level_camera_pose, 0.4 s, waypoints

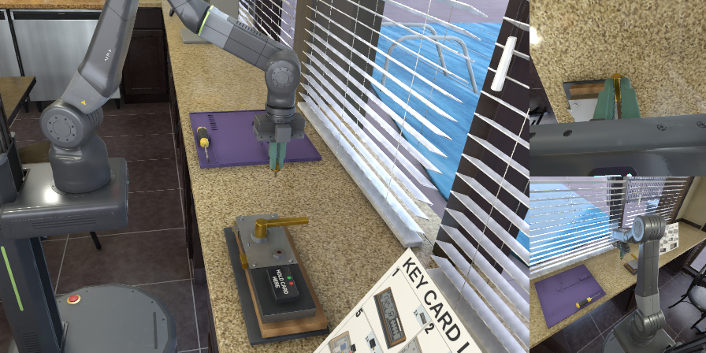R 54 525 954, 0 100 1, 97 0 23, 7. Base. Camera 1544, 3 51 86, 100 -5 0
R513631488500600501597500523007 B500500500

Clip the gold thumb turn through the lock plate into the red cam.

R515632450500600500597500523000
